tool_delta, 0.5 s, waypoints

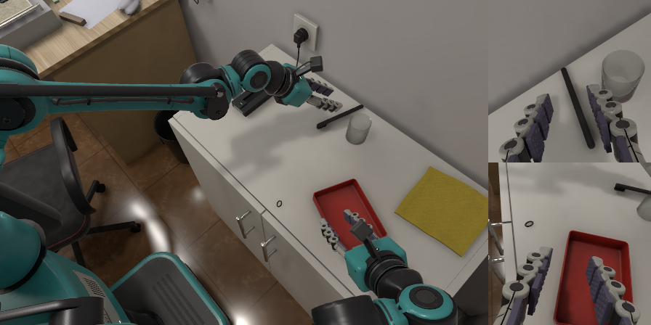R 120 665 222, -25 64 73, 95 0 32, 40. L 143 673 544, 71 67 22, 30 0 -95, 40. Camera 775, -9 87 49, 99 10 0

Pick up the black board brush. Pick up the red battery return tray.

R487500510499500501500 L488500511499501500500
